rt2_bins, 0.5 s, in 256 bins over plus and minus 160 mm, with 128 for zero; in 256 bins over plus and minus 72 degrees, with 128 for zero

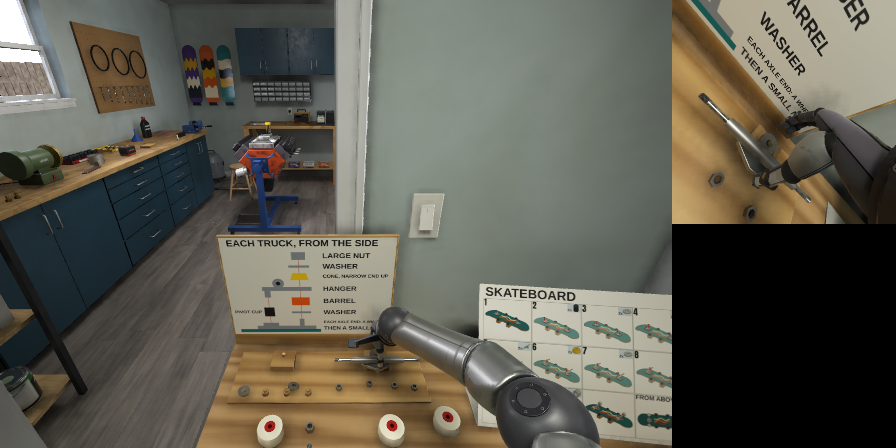R 697 -106 61, 0 1 -100, 100 0 0, 72, tips 12 -3 105, 20 82 105, 5 82 105, -9 33 56. Base. Head 0 25. Camera 144 -1 674, 90 0 -43, 0 -100 0

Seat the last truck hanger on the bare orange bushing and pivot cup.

0 128 129 113 128 128 128 26 128 128 128 128 128 128 128 128 128 128 128 128 128 128 128 128 128
